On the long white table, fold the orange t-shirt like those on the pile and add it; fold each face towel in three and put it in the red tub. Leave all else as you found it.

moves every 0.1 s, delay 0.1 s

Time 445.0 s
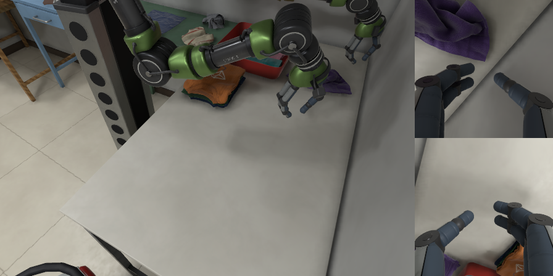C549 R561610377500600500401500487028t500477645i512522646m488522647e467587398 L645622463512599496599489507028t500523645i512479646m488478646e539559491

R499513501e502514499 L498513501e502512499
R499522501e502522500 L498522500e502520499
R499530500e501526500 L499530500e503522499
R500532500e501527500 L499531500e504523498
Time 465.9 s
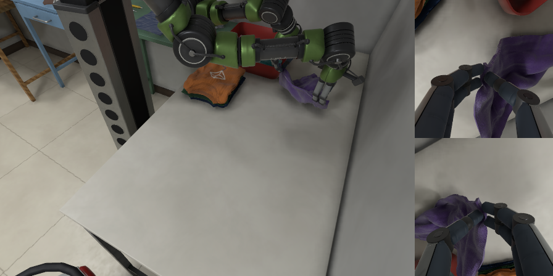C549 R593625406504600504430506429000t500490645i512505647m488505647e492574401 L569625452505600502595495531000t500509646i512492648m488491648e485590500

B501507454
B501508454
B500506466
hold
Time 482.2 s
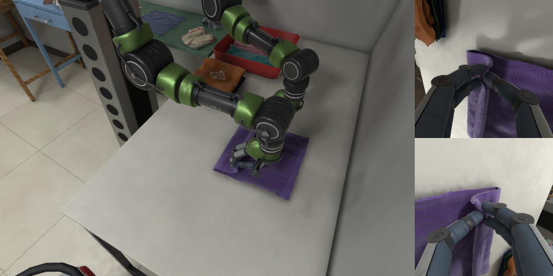C549 R524647358450582527420444522000t500491645i512505647m488506647e462584392 L549647407450582527573557462000t500508645i512492648m488491648e511574467

R509513496 L509513496500500501500
R507511497 L507511497
R506510497500500500500 L506509498500500500500
L503506500
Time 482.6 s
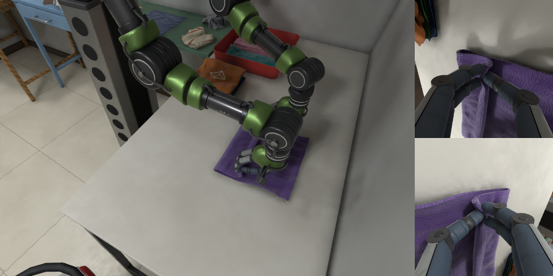C549 R527651357448581527421442522000t500491645i512505647m488506647e468581389 L552651405448581527572559462000t500508645i512492648m488491648e517567461

hold
hold
hold
hold
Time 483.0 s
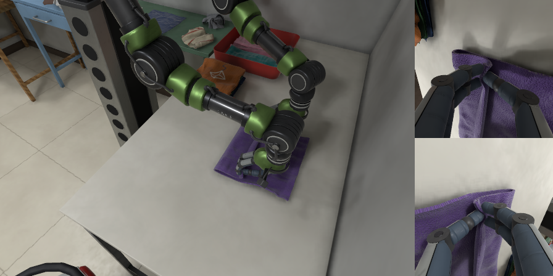C549 R528653356448581527421442521000t500491645i512505647m488506647e470580388 L553653405448581527572559462000t500508645i512492648m488491648e519565459

hold
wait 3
Rt500509496i500492496m500492496 Lt500491496i500509495m500509496
R500499502t500500498i500502498m500502498 Lt500501498i500500497m500500497
R500499502499500499500t500490500i500513499m500512499 L499498502499500499500t500512500i500490498m500490498
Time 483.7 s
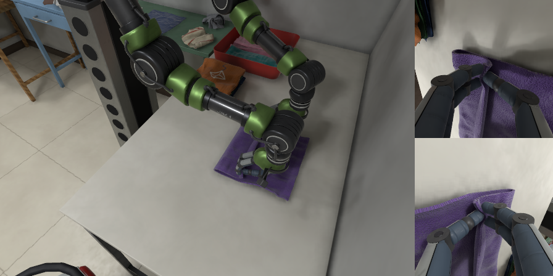C549 R528653356448581527421442522000t500491645i512505647m488506647e469580388 L553653405448581527572558462000t500508645i512492648m488491648e519565459

R500499502499500498500t500486501i500517500m500516500 Lt500516501i500487499m500487499
R500499502498500497500t500485501i500517500m500516500 L499499502499499498500t500516501i500486500m500487500
R500499502498500497500t500492500i500509500m500509500 L499499501499499497500t500508501i500492501m500493501
R500499501498500497500t500497500m500503500 L500499501498500497500t500502500
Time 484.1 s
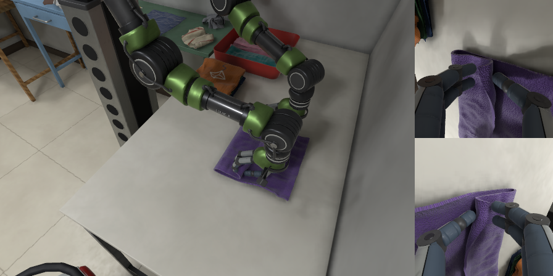C549 R528653356450582526420444522026t500477645i512521647m488521647e468581389 L553652405449582526573557462027t500523645i512479646m488479646e518567460

R500499501498500497500 L500498501498500496500
R500498501498500496500 L500499501497500496500
R500498501498500495500 L500498501497500495500
R501498500497500494500 L501498500497500495500
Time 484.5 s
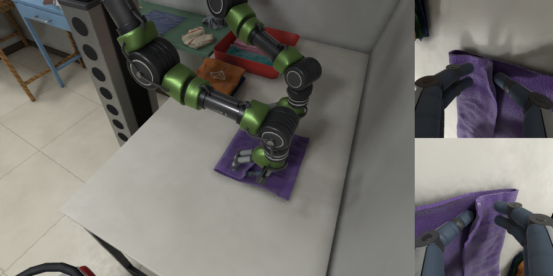C549 R528653356453585524418448523029t500476645i512522646m488522647e466582390 L554652405453585524575553461029t500524645i512477647m488478647e515570463

R501498500497500494500 L501498500497500494500
R502497500496500493500 L502498499497500493500
R503497499496500493500 L502498499496500493500
R504496498496500492500 L504496498496500492500
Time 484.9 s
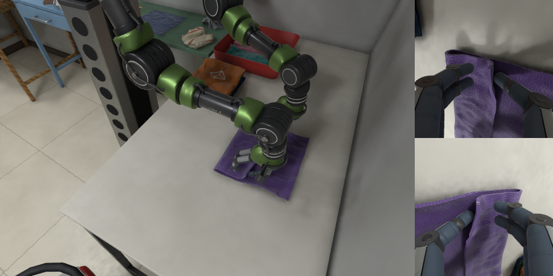C549 R529652356459589521415454525029t500476645i512522646m488522647e463584392 L554652404459589521579546459029t500523645i512477647m488478647e512573466

R507496497495501492500 L506496498495500492500
R509495496495501491500 L510495496495500491500
R511495495494501491500 L511495495495500490500
R513494494494501490500 L513494494495500490500
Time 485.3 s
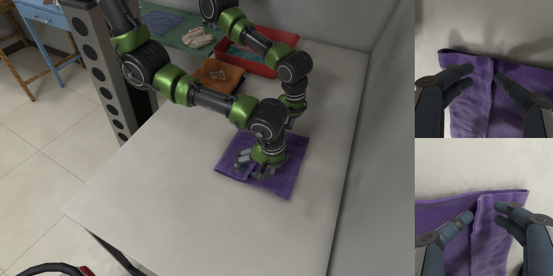C549 R532651355468593517411464528029t500476645i512522646m488522647e460586394 L557651403467593517583537457029t500523645i512477647m488478647e509576469

R514494493494501490500 L514493494495500490500
R515492493494501490500 L515493494495500490500
R516492492494502490500 L516491492494500490500
R517490492494502490500 L517490491494500489500
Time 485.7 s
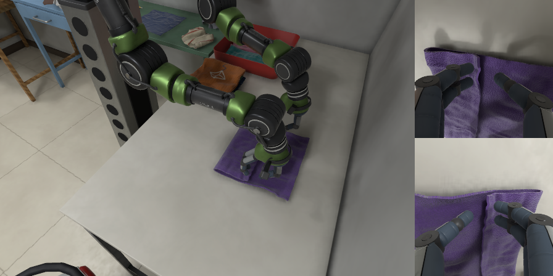C549 R537649352478597511408476531029t500476645i512522646m488522647e458586395 L562649400478597512586525456029t500523645i512477647m488478647e508577470

R518490491494502490500 L519489490494500490500
R519490491495502491500 L520491491495500490500
R520492490495502491500 L520493491495500491500
R520494490496501492500 L520495491496500492500
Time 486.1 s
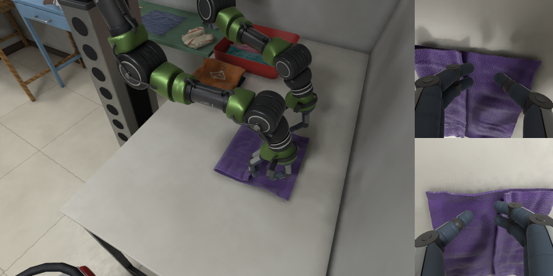C549 R543647349489599505407488534029t500476645i512522646m488522647e458587395 L569646397489599506588512454029t500523645i512477647m488478647e507578471

R519497490496501493500 L519497490497500494500
R519499490497500495500 L519498491497500495500
R519499490497500495500 L518499491497500495500
R519499491 L519499491
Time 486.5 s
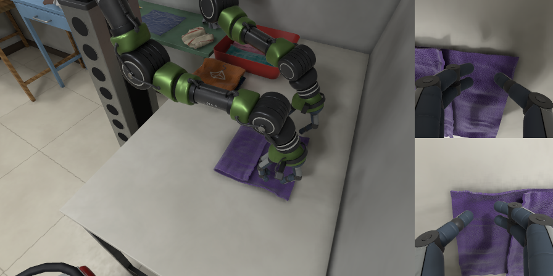C549 R550646345496600502407496535029t500476645i512522646m488522647e460586394 L575646393496600502589505454029t500523645i512477647m488478647e509576469

R517499492498500497500 L518499491498500497500
R512499494499500498500 L512499494499500498500
R507499497
L501499500
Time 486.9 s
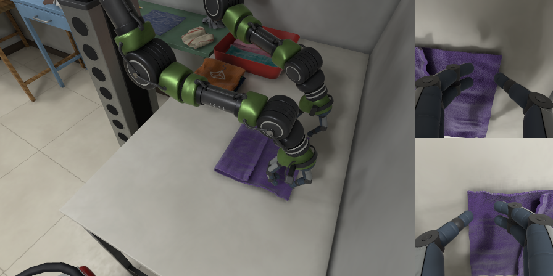C549 R556646342499600500406499535029t500476645i512522646m488522647e464584392 L581646391499600500589501454029t500523645i512477647m488478647e513573466

R500498501
hold
hold
R501501501 L502501500
R503504500500501500500 L504503499
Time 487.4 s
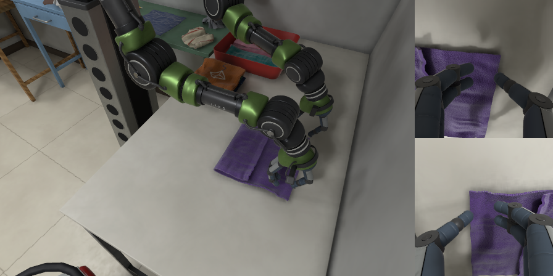C549 R556646342500600500406500535029t500476645i512522646m488522647e464583391 L581646390500600500589500454029t500523645i512477647m488478647e513572465

R505507500 L506506498500501501500
R506509499501501501500 L506509498
R505511500 L506511498
R504512500501501501500 L504512499501500501500
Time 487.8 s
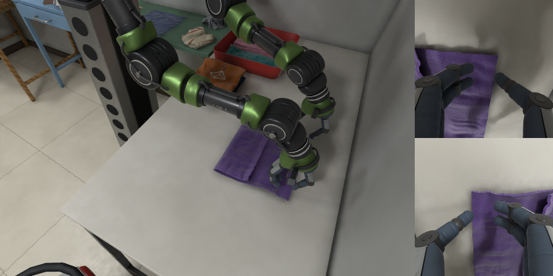C549 R557648342499600500407499536029t500476645i512522646m488522647e466583391 L583648390499600500589501454029t500523645i512477647m488478647e515570463

R503512501500501501500 L502513500
R501512501 L501513500
R500511501500500501500 L500512501500500501500
R500509501 L499509501
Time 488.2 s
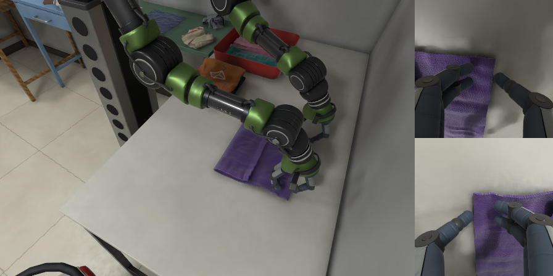C549 R559652341498600501407498537029t500476645i512522646m488522647e469581389 L584652389498600501588503454029t500523645i512477647m488478647e518566460

R500506501 L499505502500500501500
L499502502
hold
hold
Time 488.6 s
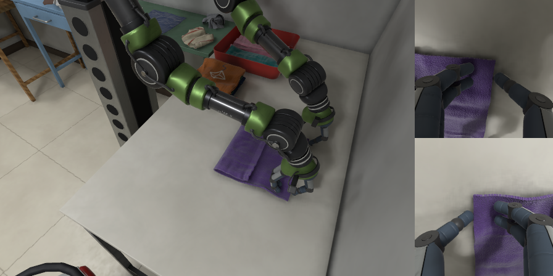C549 R559655341497600501407497537029t500476645i512522646m488522647e470580389 L584655389497600502588504453029t500523645i512477647m488478647e520563458

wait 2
R499500501 L499500502
R499501501
R499502501 L499501501
R499502501
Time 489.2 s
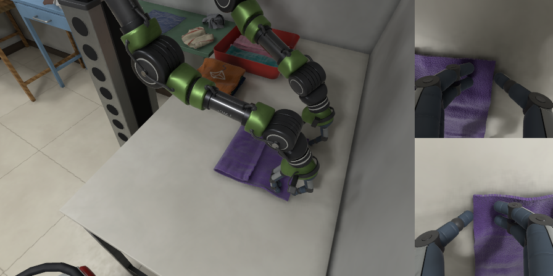C549 R559655341497600501407497537029t500476645i512522646m488522647e470580389 L584655389497600502588504453029t500523645i512477647m488478647e520563458

R499503501 L499500501
R499503501
R499503501 L499500502
R499503501 L499501502
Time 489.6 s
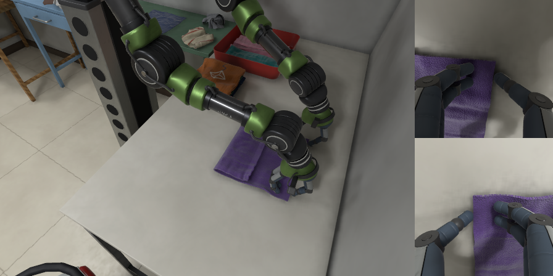C549 R559656341497600501407497537029t500476645i512522646m488522647e470580389 L584656389497600502588504453029t500523645i512477647m488478647e521562457

Ri500500501
R499502501
R499502501500500500500 L499501502
hold
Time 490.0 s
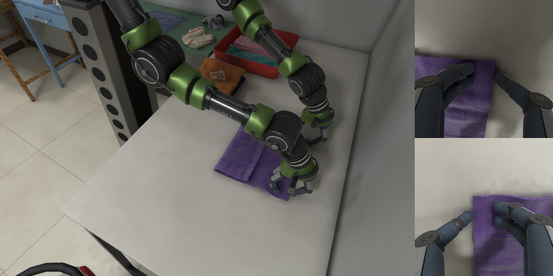C549 R559656341497600501407497537029t500476645i512522646m488522646e470580388 L584656389497600502588504454029t500523645i512478647m488478647e521562457

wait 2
R498502502t500505500i500495500m500495500 L498501502t500495500i500506500m500505500
R497501502 L497501503
R496502503t500505500 L496501503t500495500m500505500
R495502503t500505500i500495500m500495500 L495501504t500495500i500506500m500505500
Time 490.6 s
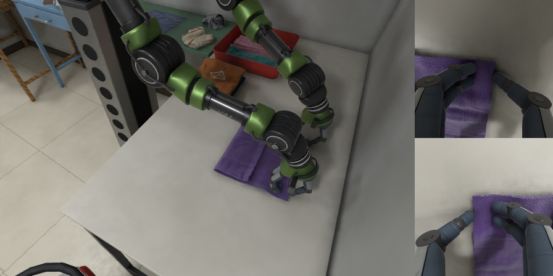C549 R558656342497600502407497537024t500479645i512520646m488520646e470580388 L584656389497600502588504454023t500520645i512481647m488480647e521562457

R495502503t500505500i500496500m500496500 L495501504t500495500i500505500m500505500
R494502503t500505500i500496500m500496500 L494501504t500495500i500505500m500505500
R494501503t500505500i500496501m500496501 L494501504t500495500i500505500m500505500
R494502503t500505500i500497501m500497501 L494501504t500495500i500505500m500505500
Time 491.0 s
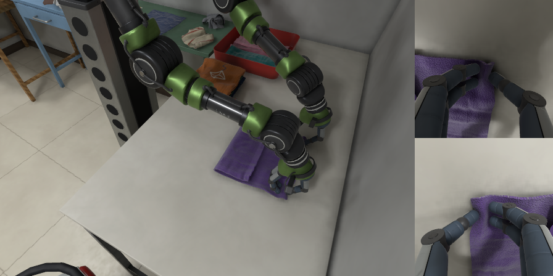C549 R557656342497600501407497537013t500485645i512515646m488514646e469581389 L582656390497600502588504453012t500515646i512486646m488486646e519564459

R495502503t500505500i500497501m500497501 L495501504t500495500i500504500m500504500
Rt500505500i500496500m500496500 Lt500495500i500504501m500504501
Rt500505500i500496501m500496501 Lt500494500i500504501m500504501
Rt500506500i500496501m500496501 Lt500496499i500504500m500505500
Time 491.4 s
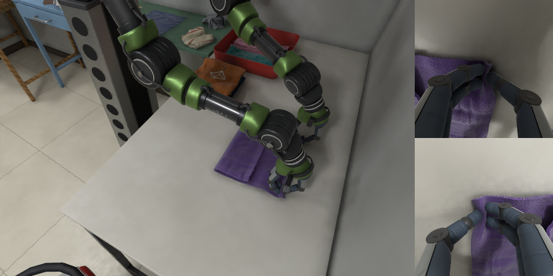C549 R556656343497600501407497537003t500490646i512510646m488509646e467582390 L581656390497600501588503454003t500511646i512492646m488491646e517567460

Rt500507499i500496500m500496500 Lt500498499i500506500m500506500
R499502501t500502499i500494500m500494500 Li500507499m500507499
Rt500505498i500497499m500497499 Li500504499m500502499
Rt500510496i500494498m500494498 Lt500491497i500504498m500505498
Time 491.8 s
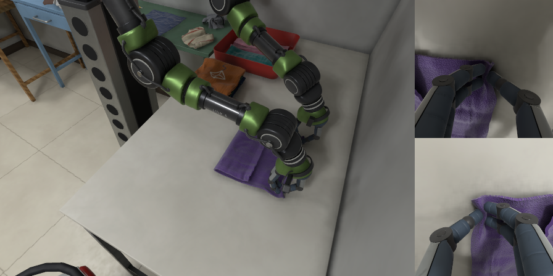C549 R556656343497600501407497537001t500490647i512508647m488507648e467582390 L581656390497600501588503454002t500513647i512495648m488494648e517567460

Rt500515494i500492496m500491496 Lt500486494i500507496m500508496
R499502501t500516493i500490496m500490496 L500501501t500483493i500509495m500510495
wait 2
Ri500491496 L499501502
Li500510496
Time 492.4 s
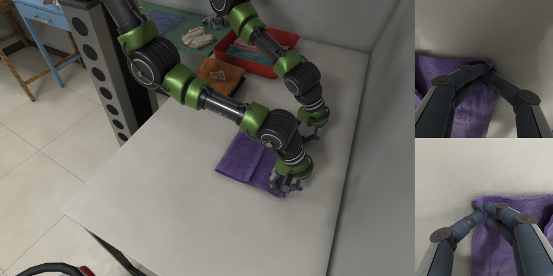C549 R556656343497600501407497537000t500492647i512507647m488507647e467582390 L581656390497600501588504454000t500511647i512494647m488493647e517567460

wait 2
R498499502 L497498502500500499500
R496496503499500499500 L496495503499500498500
R494493504499500497500 L494492504499500497500
R492489505498500496500 L492488505498500496500
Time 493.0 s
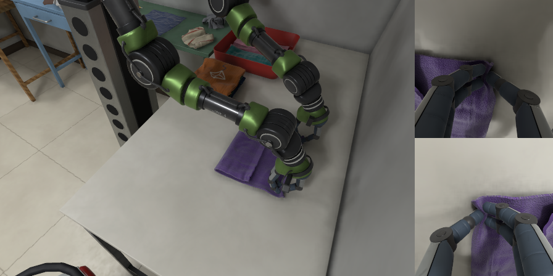C549 R555656343498600501407497537000t500492647i512507647m488507647e466582390 L581656391498600501589502454000t500511647i512494647m488493647e516568461

R490486506498500495500 L490485506498500495500
R489483507497500495500 L488483507497500494500
R486482508497500494500 L486482509497500494500
R484481509496499494500 L484481510496500493500
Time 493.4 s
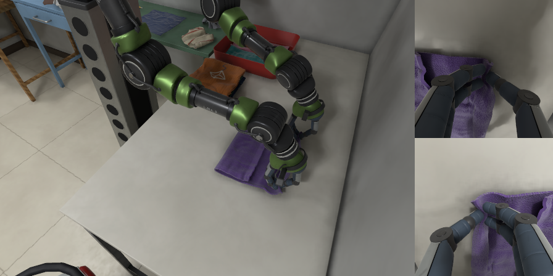C549 R552651344503600499407503537000t500492647i512507647m488507647e460585394 L578651392503600499588496454000t500511647i512494647m488493647e510575467

R481480511496499493500 L481481511496500493500
R479481512496499493500 L478481512496500492500
R476482513496499492500 L476482513496500492500
R475485513495499492500 L475484514496500492500
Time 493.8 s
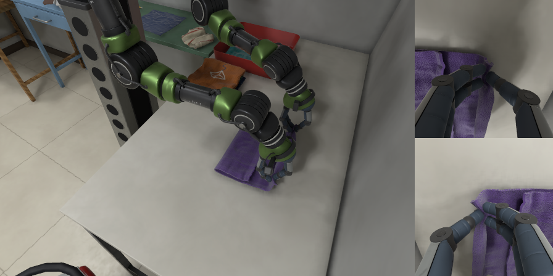C549 R547645347511599495407512536000t500492647i512507647m488507647e450589399 L572645395512599494588487454000t500511647i512494647m488493647e502582476

R474487514495499492500 L474487515496500493500
R474489514495499492500 L474490515496500493500
R474492515496499493500 L474493515496500492500
R473495515496499493500 L474496515496500492500
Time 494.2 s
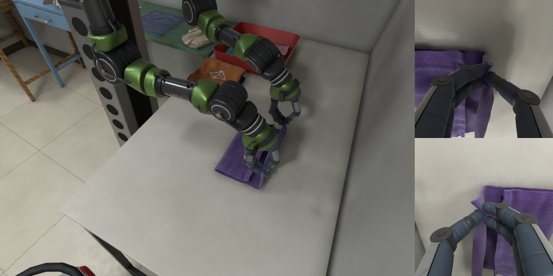C549 R539641352520597489409523533000t500492647i512507647m488507647e438592406 L564641400520597490586478455000t500511647i512494647m488493647e493587486

R473498515496499493500 L473498515495500492500
R473500515495499492500 L473500515495500492500
R474503514495499492500 L473503515496500492500
R474506514495499492500 L474506515496500492500
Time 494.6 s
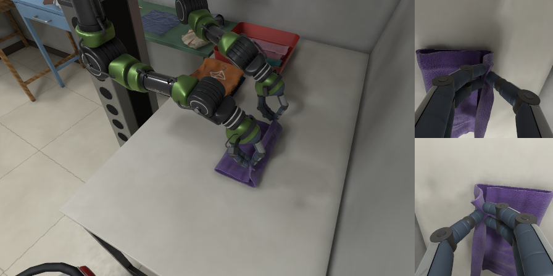C549 R530640356528595485410532531000t500492647i512507646m488507647e426592413 L555640404529595485584467456000t500511647i512494647m488493647e485590495

R475509513496499492500 L475509514496500492500
R477511513496498492500 L477511513496500492500
R478513512496498493500 L479513512496500493500
R480514511495499493500 L480514511496500493500
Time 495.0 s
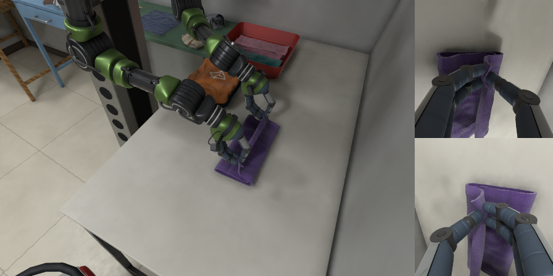C549 R523643360537591481413541528000t500492647i512507646m488507647e415590420 L548643408537591481580458458000t500511647i512494647m488493647e480592504

R483514510495499493500 L483515510496500493500
R485514509496499494500 L485515509497500494500
R488512507497499494500 L488513507497500494500
R490512505497500495500 L490511505497501495500
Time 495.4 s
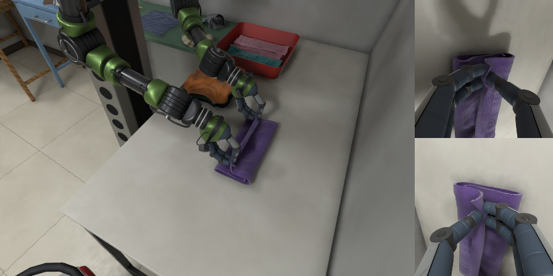C549 R518648363544587478416549524000t500492647i512506646m488507647e408588425 L543648411544587477577451460000t500511647i512494647m488493647e477592510

R492510504497500496500 L492510504498501496500
R494508503498500497500m500491496 L494508503498500497500
R496505502
R498502501499500499500 L498503502
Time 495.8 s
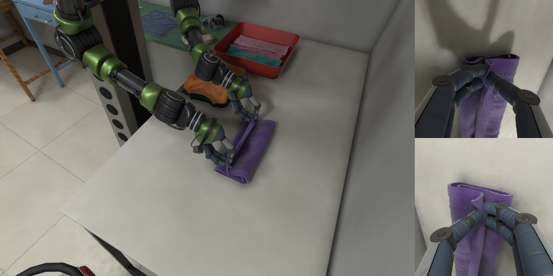C549 R515651364548584475418553523000t500492647i512506646m488507647e405587427 L540651412548584475575446461000t500511647i512494647m488493647e477592513

L499501501
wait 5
L500500500
hold
hold
hold
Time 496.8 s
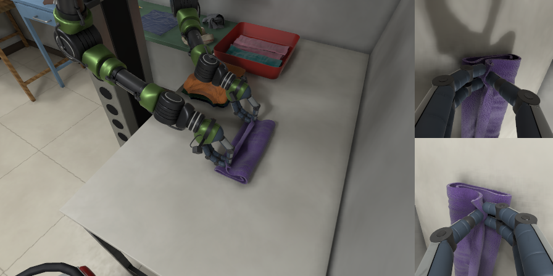C549 R515651364548584475418553523000t500492647i512506646m488507647e405587427 L540652412548584475574446461000t500511647i512494647m488493647e477592513

R500496500501500501500 L500496500
R501492500 L500493500501500501500
R502489499501500502500 L501490500501500502500
R503489498 L502490499
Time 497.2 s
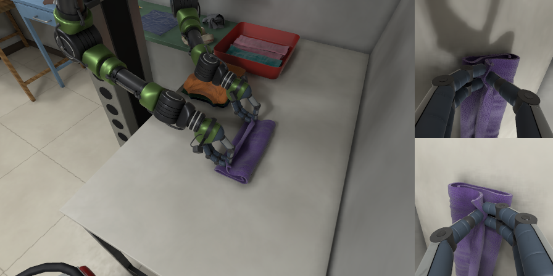C549 R515650364547585476418552523000t500492647i512506646m488507647e405587427 L540650412548584475575446461000t500511647i512494647m488493647e477592513

R504491497 L503492499501500502500
R504493497500500501500 L503494499
R506496497 L504497499
R507498497 L505498498
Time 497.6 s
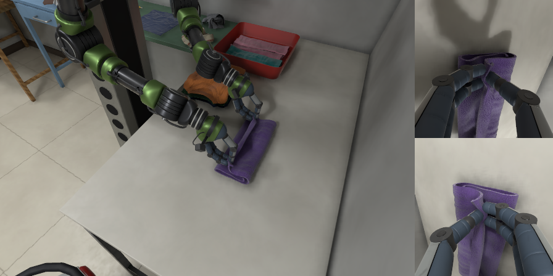C549 R517647363546585476417551523000t500492647i512506646m488507647e406588427 L541648411546586476576448460000t500511647i512494647m488493647e477592512

R509499496 L506499497
R508500496 L507499497
R506500497 L505500497
R503501499
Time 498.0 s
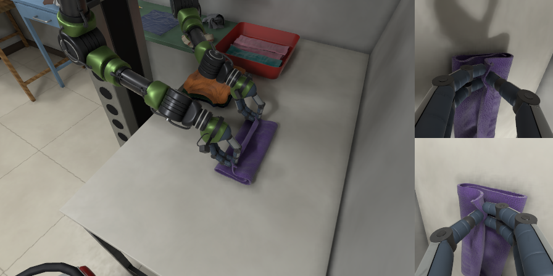C549 R519647362546586476417551523000t500492647i512506646m488507647e408588425 L543648410546586476576449460000t500511647i512494647m488493647e477592511

R500503501500500499500 L500502500499500499500
R497505502499500498500 L498504502
R495508503 L496507503498500498500
R493509504499500497500 L495508503498500497500
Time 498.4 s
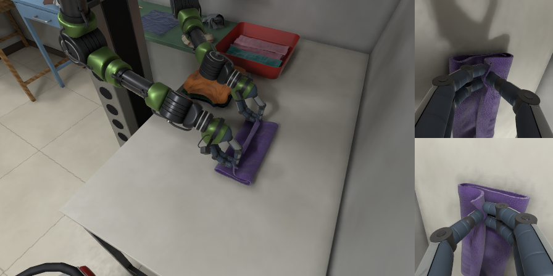C549 R520649361547585476418552523000t500492647i512506646m488507647e409589424 L544649410546585476576448461000t500510647i512494647m488493647e478592510

R494507503499500498500 L495506503
hold
hold
hold
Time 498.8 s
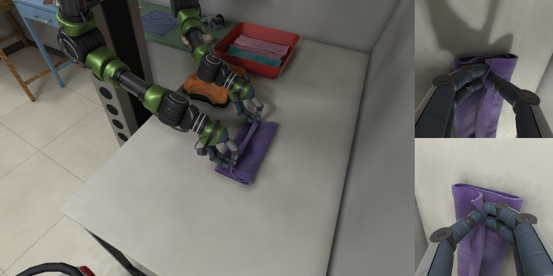C549 R518651362548584475419554522000t500492647i512506646m488507647e408588425 L543651411548584475574445461000t500511647i512494647m488493647e477592511

hold
R499499501500499501500t500514493 L500500500501500501500t500486493i500509496m500510496
R499498501t500507495i500498498m500497497 L501499500t500492496i500503498m500504498
R500498501501499502500t500493498i500509500m500509499 L501499500501500502500t500505498i500491499m500492499
R500498501501500502500t500485499i500516500m500516500 L501499501501500502500t500513499i500483500m500484500
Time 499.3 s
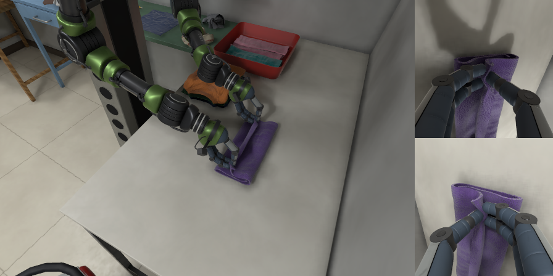C549 R518651362548584475418553522000t500492647i512506646m488507647e408588425 L543651410548584475575446461000t500511646i512495647m488493647e477592511

R500498501501500503500t500483500i500517501m500518501 L501498501502500503500t500515499i500481500m500483500
R499497501501500503500m500513501 L500498500502500503500i500487501
R499497501502499504500t500494500i500506500m500506500 L500497500502500504500t500505500m500494500
R499497501502499504500t500499500m500501500 L499498501502500504500m500498500
